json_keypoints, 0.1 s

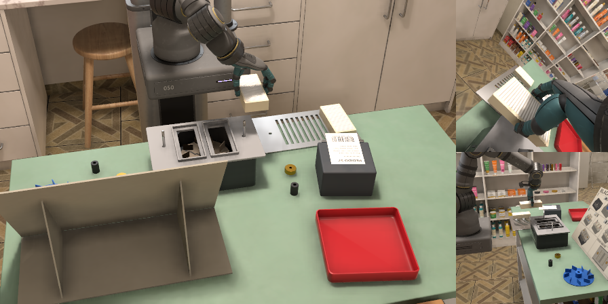R 410 127 952, 0 0 -100, 2 100 0, 51, tips 13 8 105, 20 71 105, 6 72 105. Base. Camera 1562 -183 1748, -75 16 -64, 22 98 0
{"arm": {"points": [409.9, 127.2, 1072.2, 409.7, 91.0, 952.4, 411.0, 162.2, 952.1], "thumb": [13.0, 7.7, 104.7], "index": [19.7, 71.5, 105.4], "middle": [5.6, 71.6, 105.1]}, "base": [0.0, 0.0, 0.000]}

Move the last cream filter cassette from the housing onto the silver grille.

{"arm": {"points": [389.6, 176.4, 1023.9, 390.0, 148.5, 903.8, 390.5, 205.0, 904.0], "thumb": [13.8, 22.0, 103.6], "index": [19.1, 63.4, 105.2], "middle": [5.5, 64.5, 104.1]}}
